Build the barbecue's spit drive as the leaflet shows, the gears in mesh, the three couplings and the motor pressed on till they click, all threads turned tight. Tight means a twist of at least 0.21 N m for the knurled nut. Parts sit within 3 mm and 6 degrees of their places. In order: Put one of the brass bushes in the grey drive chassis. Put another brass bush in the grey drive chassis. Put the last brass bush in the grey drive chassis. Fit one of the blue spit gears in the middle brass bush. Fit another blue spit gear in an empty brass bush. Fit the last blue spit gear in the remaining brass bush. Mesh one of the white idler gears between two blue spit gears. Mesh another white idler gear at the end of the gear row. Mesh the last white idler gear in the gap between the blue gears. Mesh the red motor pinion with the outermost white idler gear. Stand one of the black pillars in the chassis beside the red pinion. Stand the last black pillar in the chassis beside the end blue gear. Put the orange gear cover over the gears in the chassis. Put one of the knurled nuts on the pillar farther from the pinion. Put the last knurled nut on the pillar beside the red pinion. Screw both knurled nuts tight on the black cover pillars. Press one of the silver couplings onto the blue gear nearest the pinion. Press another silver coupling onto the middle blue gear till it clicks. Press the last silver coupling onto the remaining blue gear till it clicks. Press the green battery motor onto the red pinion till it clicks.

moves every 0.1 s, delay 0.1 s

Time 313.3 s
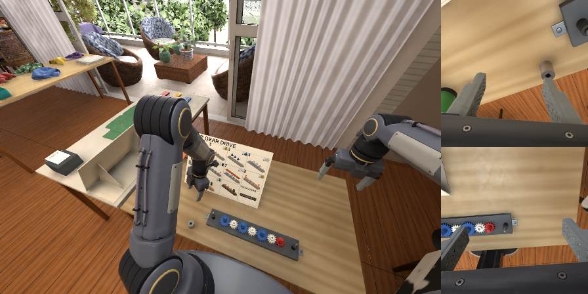C544 R603620331500600500594500465110e591540256 L468670352478596483560500420066e471548321

L464494539504489497500
L466496541504490496500
L467498542504490496500
L469501543504489496500
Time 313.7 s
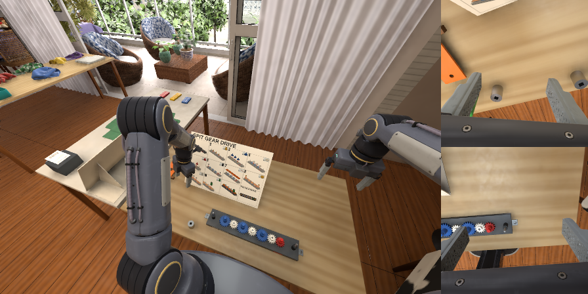C544 R603620331500600500594500465110e591540256 L454669369486598485572500431076e461552327

L471502546504489497500
L474505546505490497500
L475508546505490497500
L477511546505490497500
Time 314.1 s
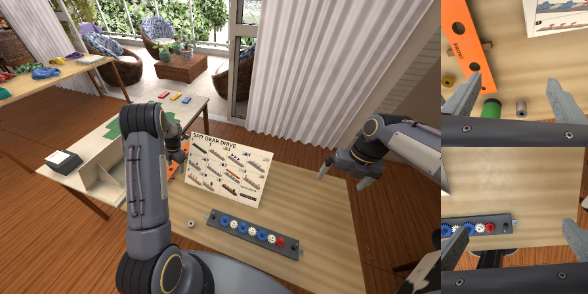C544 R603620331500600500594500465110e591540256 L442671389492599489582500443076e455562336

L480515546505490497500
L483521544506490497500
L485527542506490498500
L490531533505491498500
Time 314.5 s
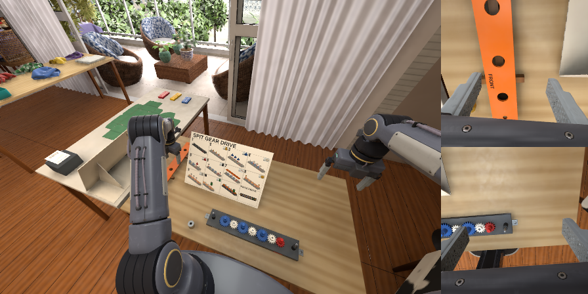C544 R603620331500600500594500465110e591540256 L434679408498600495589500455076e450580346

L494532522504492498500
L497527512504494499500
L499521505503495500500
L501510501
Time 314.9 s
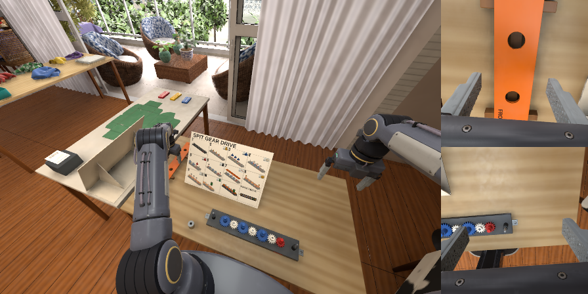C545 R603620331500600500594500465110e591540256 L433691415500600499593500464076e448591350

L501504499501499500500
hold
hold
hold
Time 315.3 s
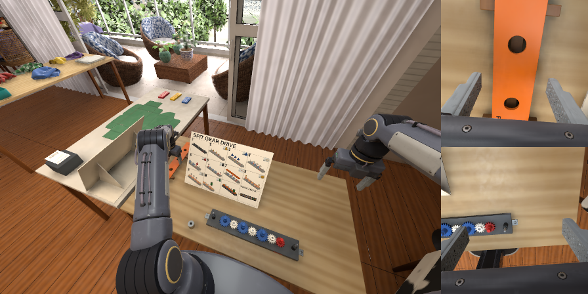C544 R603620331500600500594500465110e591540256 L433692415500600500594500465076e448592350

hold
hold
L501498498
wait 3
L500505500
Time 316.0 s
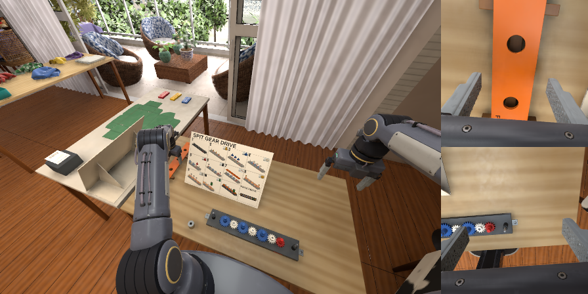C544 R603620331500600500594500465110e591540256 L433692415500600500594500465076e448592350

L500511500
L500514499
L500513499
L500510499
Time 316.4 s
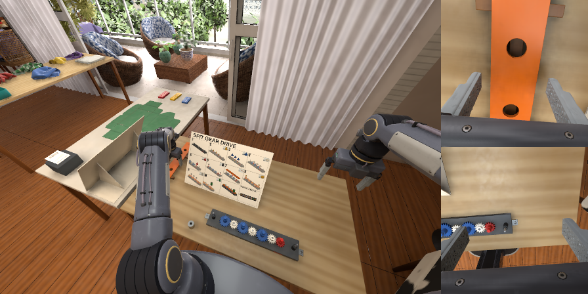C545 R603620331500600500594500465110e591540256 L433697415500600500594500465076e448596351

L500507499
hold
hold
L501499499500500500460
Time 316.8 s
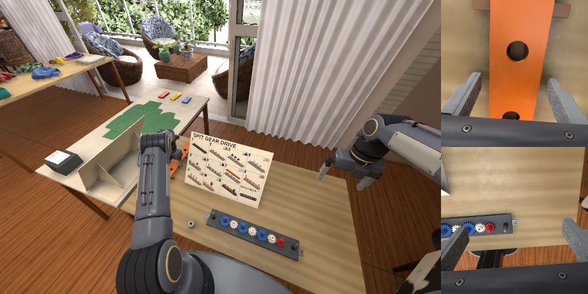C544 R603620331500600500594500465110e591540256 L433699415500600500594500465076e448597351

L501499499500500500460
L500499499500500500460
hold
L500499499501500500460
L501499499501500500460
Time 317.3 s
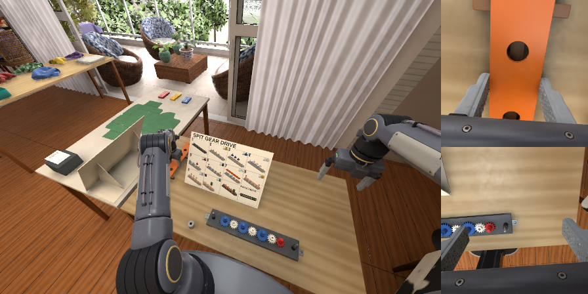C545 R603620331500600500594500465110e591540256 L433699415500600500594500465056e448597351

L501499499500500500490
L500499499500500500490
L500499499500500500490
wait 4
L500490499500499500500
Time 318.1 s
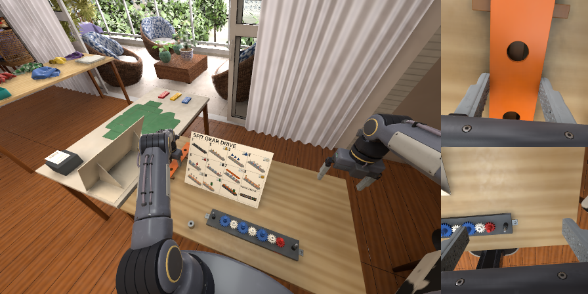C544 R603620331500600500594500465110e591540256 L433699415500600500594500465056e448597351

L500479498500498500500
L501467497501495500500
L502460494500491500500
L504454489500488500500
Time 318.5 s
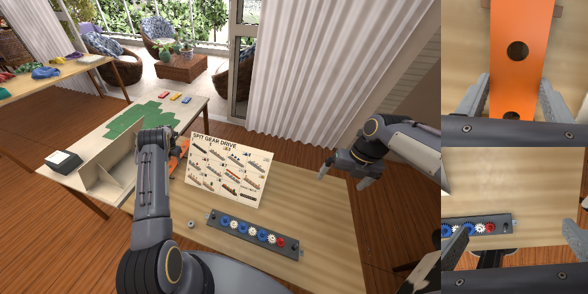C545 R603620331500600500594500465110e591540256 L433688414500600500596500472056e448588349

L507453483500488500500e511458485
L510454476500487500500
L513457470500487500500
L516464464499487500500
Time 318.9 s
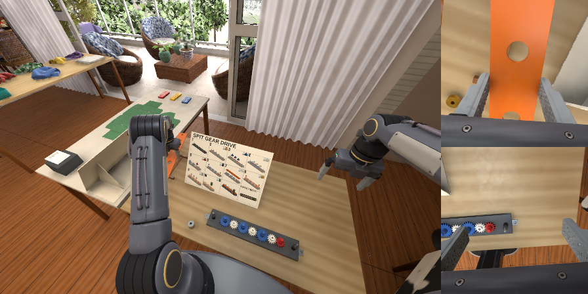C545 R603620331500600500594500465110e591540256 L437670405500600501600500490056e453569340

L518470461499487500500
L521474457499486500500
L524479456500487500500
L527484456500487500500
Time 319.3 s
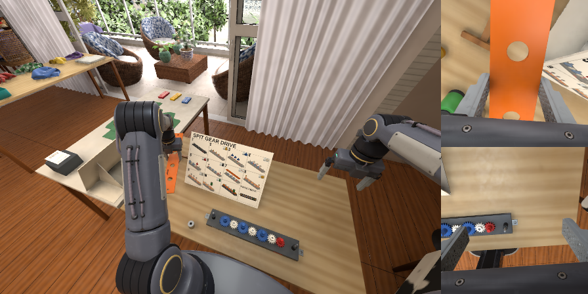C544 R603620331500600500594500465110e591540256 L445660389500600501600500510056e457553327

L529488456499487500500
L530491458499487500500
L532494458499487500500
L534497460500487500500
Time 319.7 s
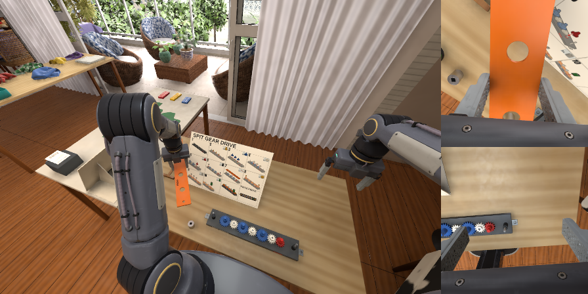C544 R603620331500600500594500465110e591540256 L458656371500600500596500529056e461543315

L535500462500487500500
L538502464499487500500
L539503466499487500500
L541505469500487500500e526496487
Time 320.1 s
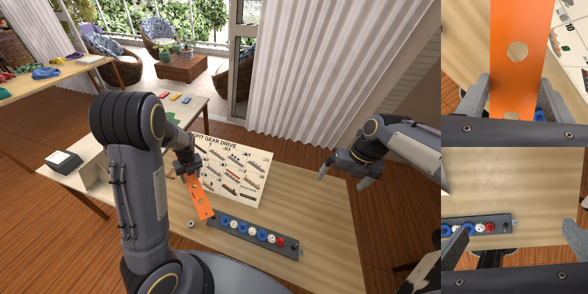C544 R603620331500600500594500465110e591540256 L474657356499600500588500548056e468538306

L541507471500487499500e529498489
L543508472500487499500e531501490
L544509474500487500500e532503491
L545510477500488500500e534506492
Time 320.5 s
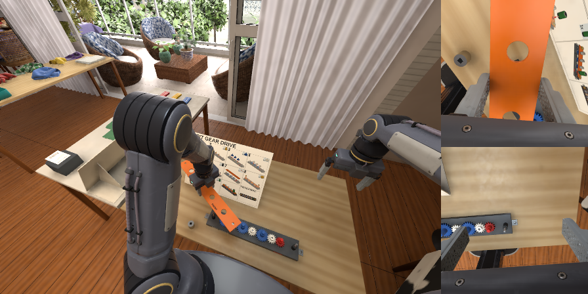C544 R603620331500600500594500465110e591540256 L491661345500600500577500564056e481538302

L546512479500487499500e537508492
L547513482500487499500e538511492
L547513484500487499500
L547514486500487500500
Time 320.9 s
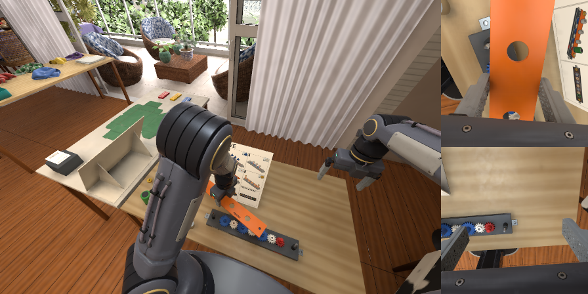C544 R603620331500600500594500465110e591540256 L511667338500600500563500578056e497542298

L547515487500487500500
L547516490500488499500
L546517492500488499500
L540516494500489499500
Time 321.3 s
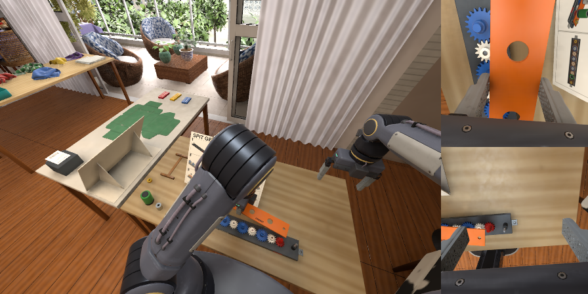C544 R603620331500600500594500465110e591540256 L531675333500600500547500588056e513551294

L534515495500490499500
L524514497500492499500
L515511498500495500500
L506505499
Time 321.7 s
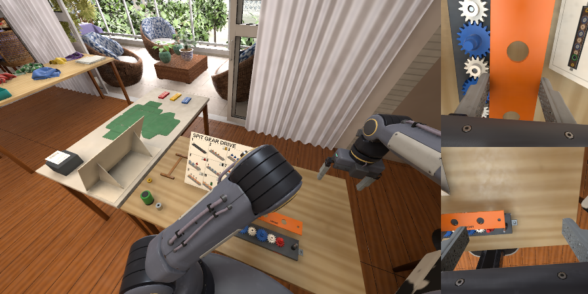C544 R603620331500600500594500465110e591540256 L542681332500600500536500593056e521558292

L502501500
hold
hold
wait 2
L497498500
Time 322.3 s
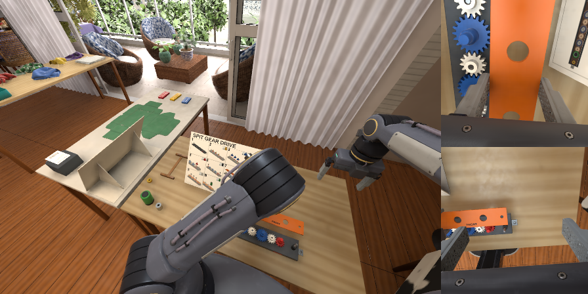C544 R603620331500600500594500465110e591540256 L543682332500600500536500593056e522559292

hold
hold
hold
L496498493
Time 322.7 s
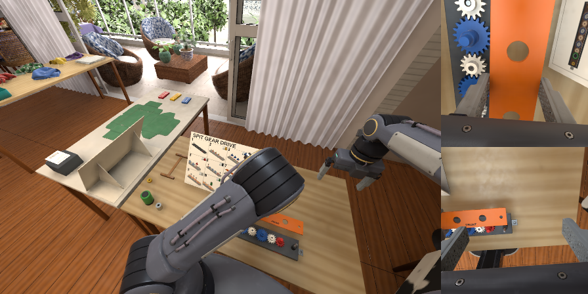C544 R603620331500600500594500465110e591540256 L542681332500600500536500593056e522558292

L494497486
L492497479501500500500
L490498474
L489501473
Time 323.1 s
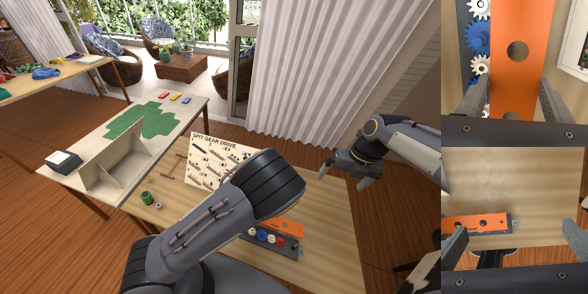C544 R603620331500600500594500465110e591540256 L540681326500600501536500593056e521555287

L490505477
L493509484
L496509491
L497506496
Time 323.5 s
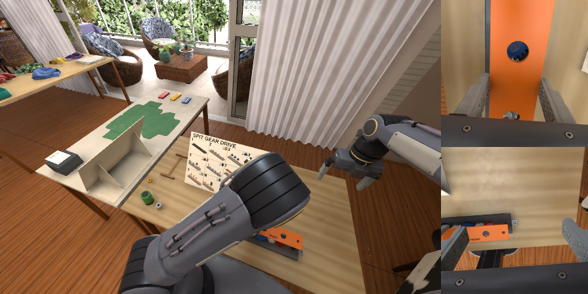C544 R603620331500600500594500465110e591540256 L537684318500600501536500593056e521556286

hold
L499501499
L499503499
L499504500
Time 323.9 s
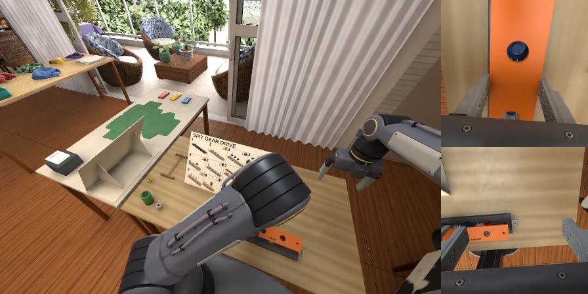C544 R603620331500600500594500465110e591540256 L537686317500600500536500593056e522556287

L499504500
L499503499
L499501499500500499500
hold
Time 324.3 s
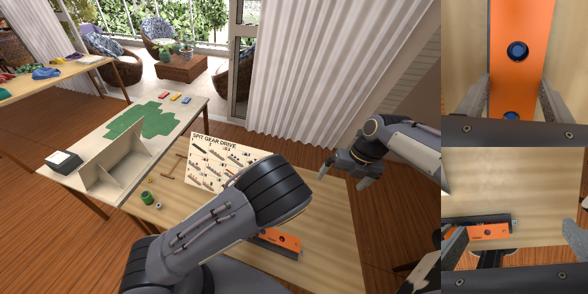C544 R603620331500600500594500465110e591540256 L537688317499600501536500593056e522558288

hold
L499503500
L499507500
L499508500
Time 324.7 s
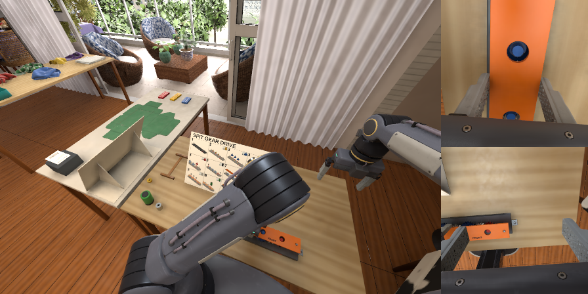C544 R603620331500600500594500465110e591540256 L537689317500600500536500593056e523559290

L499507500
L499505500
L499503500
hold
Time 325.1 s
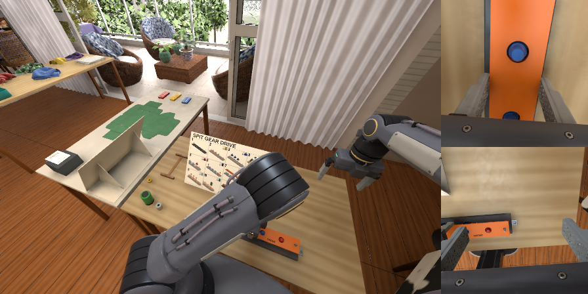C544 R603620331500600500594500465110e591540256 L537692317500600500536500593056e524560291

L498502500
L497502500
L497502499
hold
L498502498
L499503498
hold
L500503499
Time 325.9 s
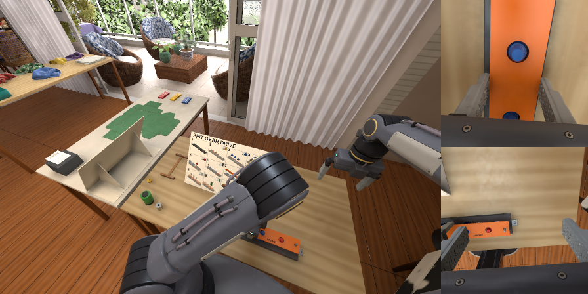C544 R603620331500600500594500465110e591540256 L537692317500600500536499593056e524560291

L499503500
hold
L498504499
hold
hold
L498505499
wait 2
L499502500
L499500501
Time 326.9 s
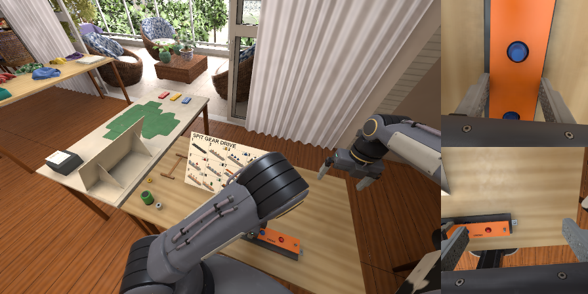C544 R603620331500600500594500465110e591540257 L537692318500600500536500593056e524560292

hold
L497500501
hold
L496500500
L496500499
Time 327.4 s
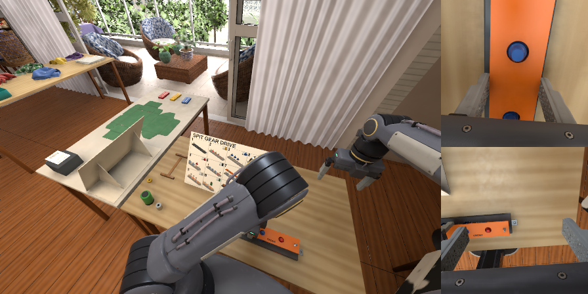C544 R603620331500600500594500465110e591540257 L537692318500600500536500593056e524560292

L497500498
L498500497
L499500497
L500500499
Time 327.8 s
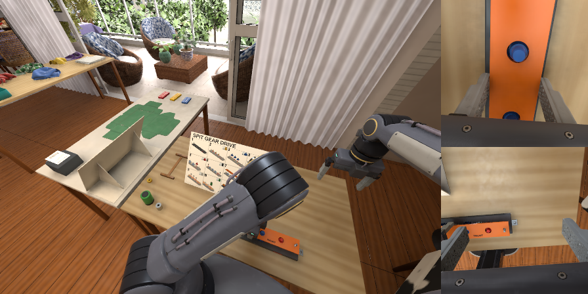C544 R603620331500600500594500465110e591540256 L537692317500600500536499593056e524560291

L501500500
L501501501
L500500502
L498500501
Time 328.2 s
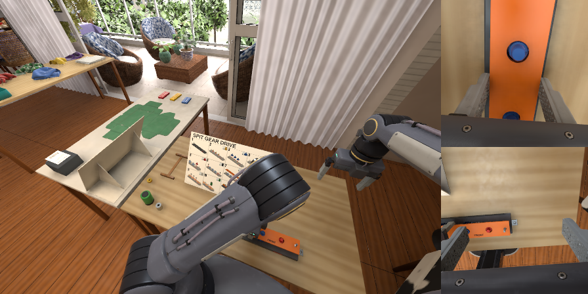C544 R603620331500600500594500465110e591540256 L537692317500600500536500593056e525561291

L498500500
L498501500
L498501500
hold
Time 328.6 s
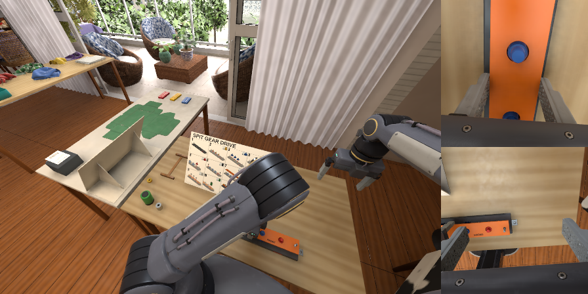C544 R603620331500600500594500465110e591540256 L537693317500600500536500593056e524561292

hold
L498501500500500500510
L498501500500500500508
hold
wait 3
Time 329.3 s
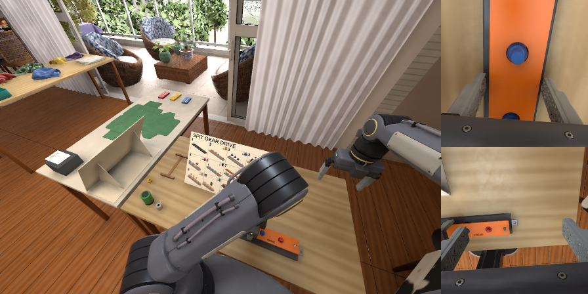C544 R603620331500600500594500465110e591540256 L536693318500600500536500593064e525561292

hold
hold
L499499499
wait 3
L499492500
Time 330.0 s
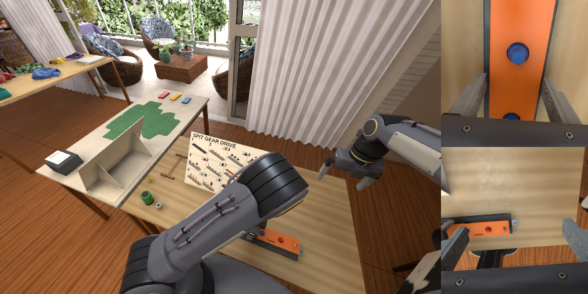C544 R603620331500600500594500465110e591540256 L537693317500600500536500593064e525561292

L497485501
L490481504
L480483508
L469485515500501500500
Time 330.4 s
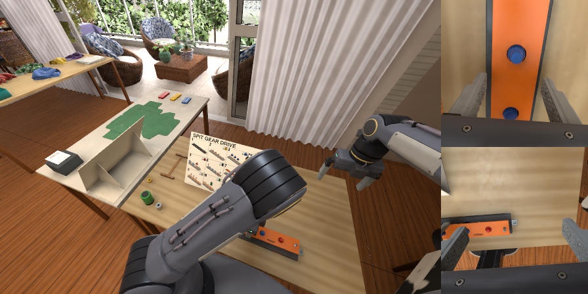C544 R603620331500600500594500465110e591540256 L533687319500600500536500593064e520556291

L459488520500501500484
L454490522500501500500
L452492523
L450494524500501500500
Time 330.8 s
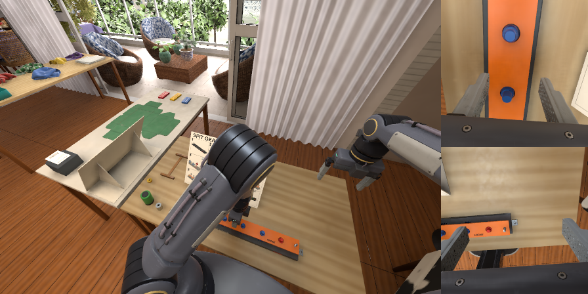C544 R603620331500600500594500465110e591540256 L515682328500600500537500593047e508550302

L450496524
L449496524500501501500
L451497524501501501500
L451498524501501500500
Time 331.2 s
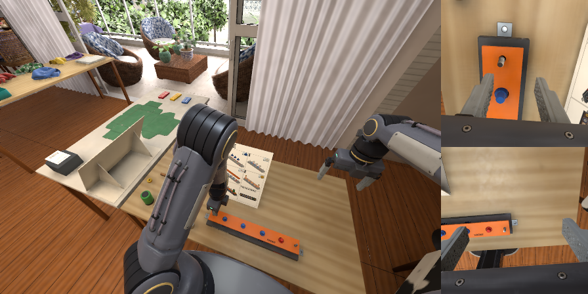C544 R603620331500600500594500465110e591540256 L494681339500600500539500592048e493548313

L451499524500501500500
L449499525
L449500525500501501500
L451501524
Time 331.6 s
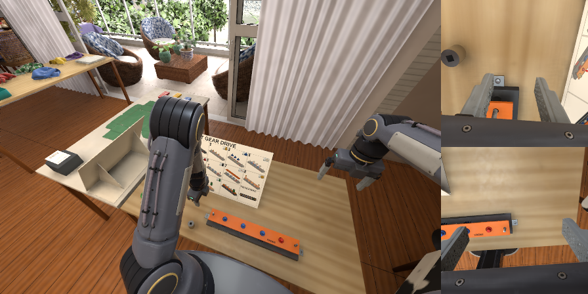C544 R603620331500600500594500465110e591540256 L474681349500600500540500592048e478549321

L452501524500501500500
L450501524500501500500
L451502524501501500500
L451503524501501500500
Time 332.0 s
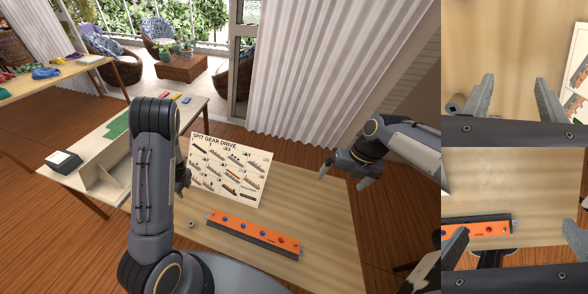C544 R603620331500600500594500465110e591540256 L453682360500600500541500591048e464552327

L451503524500501500500
L451503524500501500500
L452504524
L451505524501501501500
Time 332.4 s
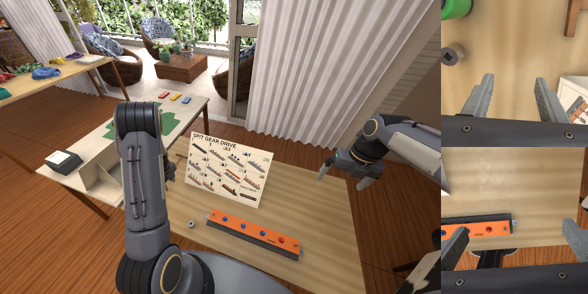C544 R603620331500600500594500465110e591540256 L433683370501600500542500591048e452559332

L451506524
L452508523500501500500
L454510522500501500500
L458511520
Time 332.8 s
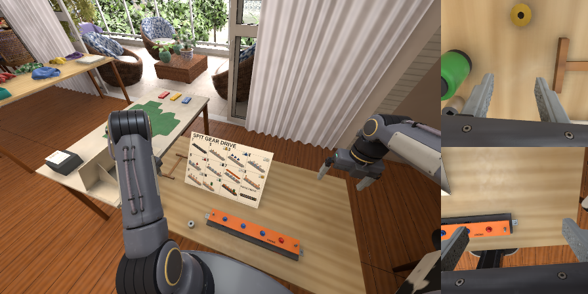C544 R603620331500600500594500465110e592540256 L413687380500600500544500590048e442569338

L466512517501501500500
L476512512
L485512506
L494507502
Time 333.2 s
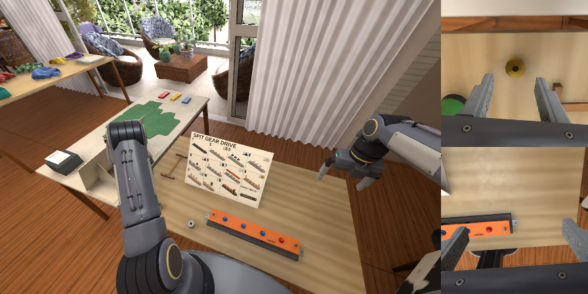C544 R603620331500600500594500465110e592540256 L402693386500600500545500590048e435579341

L499502500
hold
hold
hold
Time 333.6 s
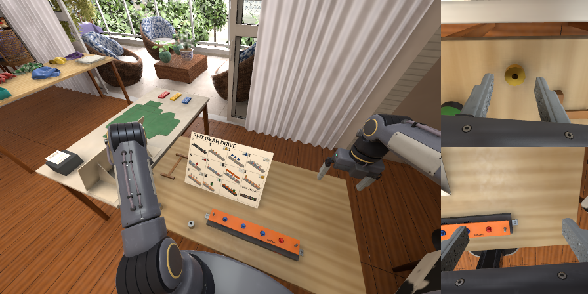C544 R603620331500600500594500465110e592540256 L401693386500600500545500590048e435579341

hold
L501498499
L502498499
L502499499500501500500
hold
L500499499
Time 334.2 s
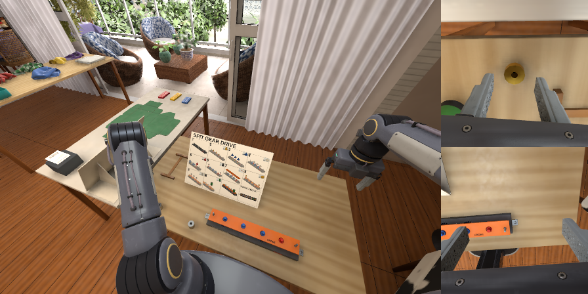C544 R603620331500600500594500465110e592540256 L402693386500600500545500589048e435579341

L500500499
L500505499
L500511499
L500515499
